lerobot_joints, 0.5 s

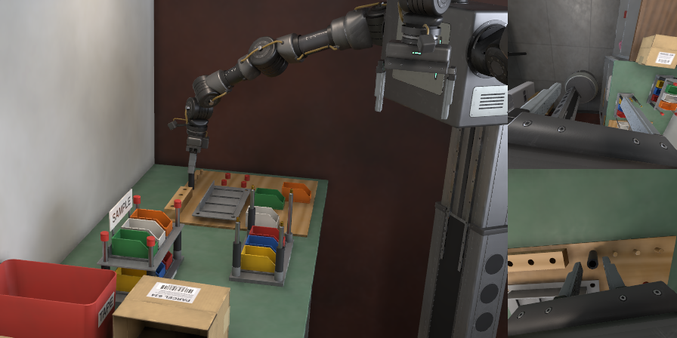R joints 65 47 -126 28 -36 30 -62, 506 -683 86, 10 -4 -99, -37 -93 0, 38. L joints 152 49 -133 124 -76 35 -156, 400 370 546, 0 0 -100, 76 -65 0, 110. Torso joints 913. Base. Camera 1140 1409 840, -36 -87 -33, -93 37 4
{"right_j1.pos": 65.2, "right_j2.pos": 46.8, "right_j3.pos": -125.6, "right_j4.pos": 28.3, "right_j5.pos": -35.6, "right_j6.pos": 30.4, "right_j7.pos": -62.1, "right_grip.pos": 34, "left_j1.pos": 152.4, "left_j2.pos": 48.7, "left_j3.pos": -133.4, "left_j4.pos": 124.3, "left_j5.pos": -76.5, "left_j6.pos": 35.4, "left_j7.pos": -155.7, "left_grip.pos": 100, "t1.pos": 913.1, "forward.pos": 0.0, "left.pos": 0.0, "turn_left.pos": 0.0}

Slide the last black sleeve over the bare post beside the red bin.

{"right_j1.pos": 61.8, "right_j2.pos": 43.8, "right_j3.pos": -126.0, "right_j4.pos": 21.6, "right_j5.pos": -34.0, "right_j6.pos": 34.2, "right_j7.pos": -61.6, "right_grip.pos": 0, "left_j1.pos": 152.3, "left_j2.pos": 48.7, "left_j3.pos": -133.4, "left_j4.pos": 124.3, "left_j5.pos": -76.4, "left_j6.pos": 35.3, "left_j7.pos": -155.7, "left_grip.pos": 100, "t1.pos": 913.6, "forward.pos": 0.0, "left.pos": 0.0, "turn_left.pos": 0.0}
